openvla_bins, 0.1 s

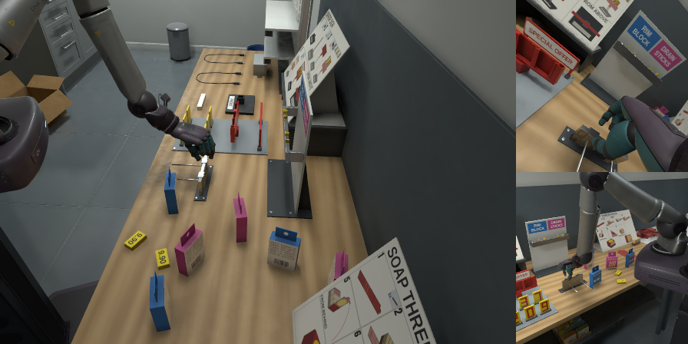R -166 -49 1030, 17 77 62, 98 -12 -12, 13, tips 15 27 125, 15 67 126, 6 44 74, -10 40 66, -21 39 60. Camera 702, 4 -77 -63

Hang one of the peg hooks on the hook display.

128 130 130 128 128 128 24 128 129 128 128 127 128 128 128 128 128 128 128 128 128 128
